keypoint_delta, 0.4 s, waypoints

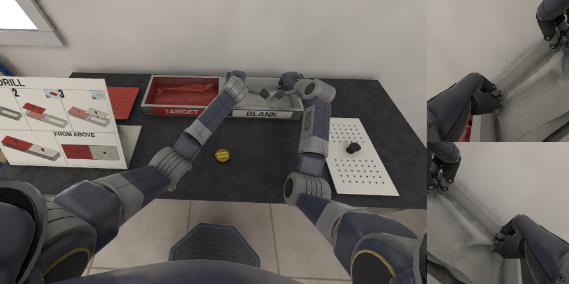R 291 522 593, 0 93 38, -13 -37 92, 0, tips 15 39 126, 21 55 127, 4 51 127, -13 47 121, -27 49 110. L 107 522 602, 3 92 38, -20 38 -90, 0, tips 16 -42 126, 23 -54 126, 4 -51 126, -13 -47 122, -28 -49 110. Base. Head 5 57. Camera 573, 0 84 54, 100 0 0

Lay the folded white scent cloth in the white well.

R501518516499500501499500501t502524491i499486495m500491496r500500500l500500500 L501519517499499501499499501t501476490i498513495m500508496r500500500l500500500
